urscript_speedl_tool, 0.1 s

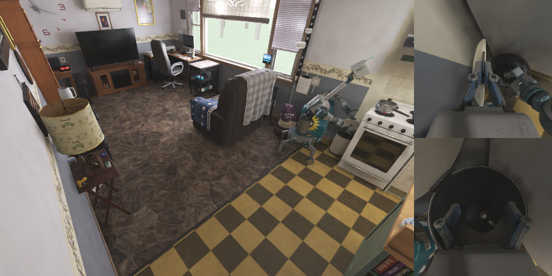R 2108 1615 2359, 69 70 15, 21 0 -98, 91. L 2120 1383 2418, 71 70 -10, -44 32 -84, 5. Base. Camera 1993, 0 59 81, 100 0 0

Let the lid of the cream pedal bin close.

speedl(in_tool([0.000, 0.000, 0.000, 0.00, 0.00, 0.00]), a=5) # right
rq_move(15) # right
speedl(in_tool([0.000, 0.000, 0.000, 0.00, 0.00, 0.00]), a=5) # left
rq_move(255) # left
set_base([0.000, 0.000, 0.00])
